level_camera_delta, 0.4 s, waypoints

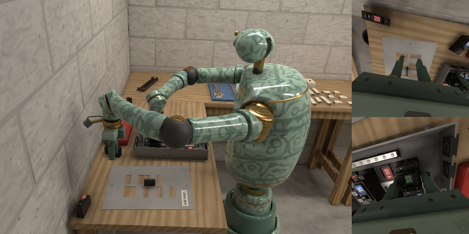R -64 758 1184, 0 100 1, -100 0 1, 55. L -205 649 908, -2 100 -1, 7 1 100, 32. Base. Camera 1661, 2 47 88, 100 -4 0

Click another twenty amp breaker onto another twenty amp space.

R499485500500500500507 L456505427502500522562 B500500500
